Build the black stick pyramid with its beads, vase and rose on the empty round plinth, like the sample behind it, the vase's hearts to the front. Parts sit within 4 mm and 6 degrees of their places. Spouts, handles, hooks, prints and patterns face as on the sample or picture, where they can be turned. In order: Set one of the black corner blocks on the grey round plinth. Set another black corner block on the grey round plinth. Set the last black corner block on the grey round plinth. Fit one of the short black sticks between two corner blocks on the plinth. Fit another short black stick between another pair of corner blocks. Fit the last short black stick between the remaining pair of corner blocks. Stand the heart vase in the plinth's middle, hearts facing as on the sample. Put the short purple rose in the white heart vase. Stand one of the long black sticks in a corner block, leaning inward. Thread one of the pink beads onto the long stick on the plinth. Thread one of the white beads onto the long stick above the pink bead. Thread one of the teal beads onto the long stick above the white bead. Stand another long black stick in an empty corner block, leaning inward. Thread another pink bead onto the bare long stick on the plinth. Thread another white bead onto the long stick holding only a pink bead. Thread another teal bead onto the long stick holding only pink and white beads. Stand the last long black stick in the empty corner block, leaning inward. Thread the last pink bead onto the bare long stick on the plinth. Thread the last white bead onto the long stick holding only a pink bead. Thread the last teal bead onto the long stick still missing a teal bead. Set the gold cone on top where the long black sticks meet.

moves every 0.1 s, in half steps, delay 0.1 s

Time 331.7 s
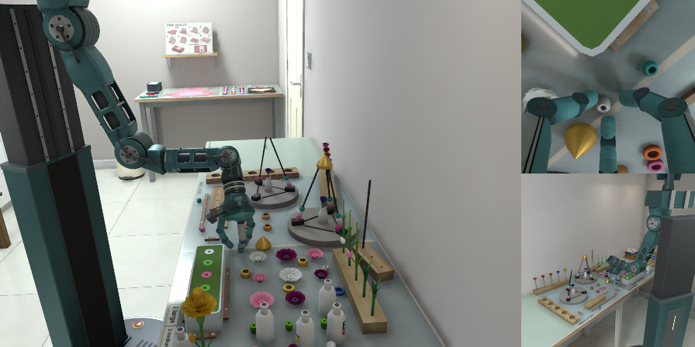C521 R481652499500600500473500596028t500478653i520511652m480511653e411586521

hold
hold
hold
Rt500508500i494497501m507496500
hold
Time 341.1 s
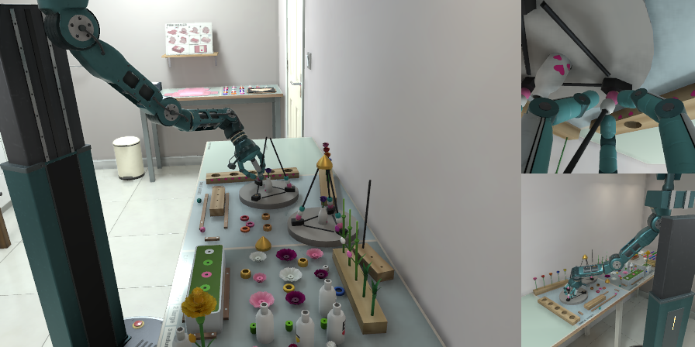C521 R497641607536590524463490592025t500479653i518510653m481511653e424568564

hold
hold
R495496498t500498500i502501500m499501500
R489490497
R482482496
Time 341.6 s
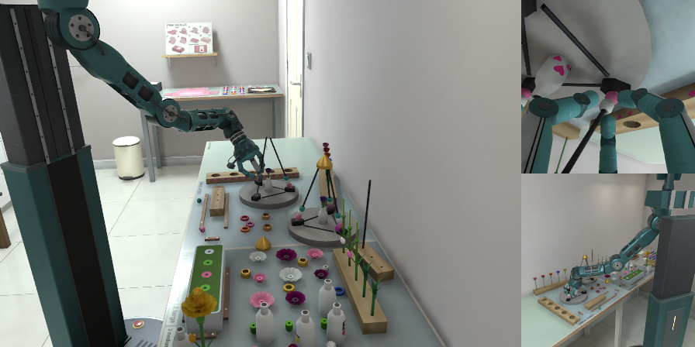C521 R496640606536590524463490592026t500478653i519511653m481511653e423569564

R474476490500498500500
R468480459496492505500
R467488425491486509500
R473500403491484509500
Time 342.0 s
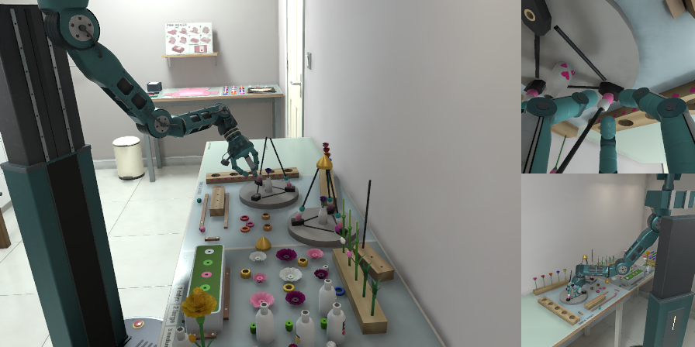C521 R490636600533591524459491591029t500477653i520511653m480511653e417576558

R480510394491482509500
R483512392492482511500
R483508392491482509500
R480508392490482510500
